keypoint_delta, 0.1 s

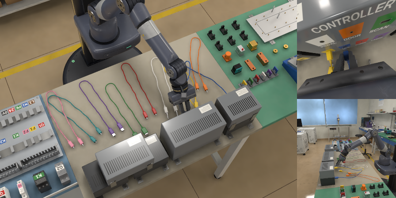R 197 1451 722, 25 83 -49, -90 0 -45, 17. Base. Camera 1503, 2 88 48, 100 -2 0

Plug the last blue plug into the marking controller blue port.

R501500495486500493516500508 B500500500
